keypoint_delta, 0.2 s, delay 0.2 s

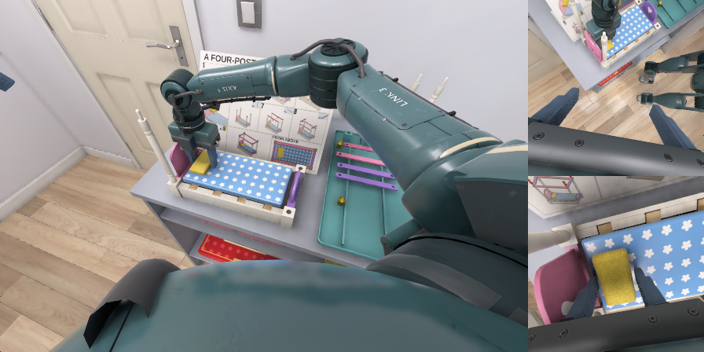R -170 416 413, 0 100 0, 95 0 -30, 56. L -366 141 250, 41 90 17, 39 0 -92, 110. Base. Head -27 49. Camera 494, 0 76 65, 100 0 0

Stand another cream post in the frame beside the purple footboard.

R502479501 L500500500 E501500
